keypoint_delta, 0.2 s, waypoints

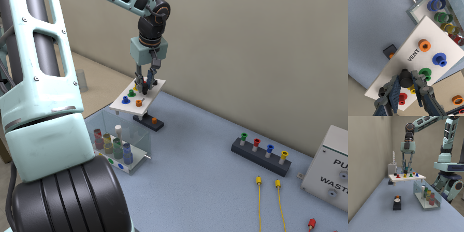R -93 454 754, -15 96 25, -83 1 -55, 25. Base. Camera 1443, 1 62 79, 100 -2 0

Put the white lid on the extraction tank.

R495495493468500483512500505 B500500500
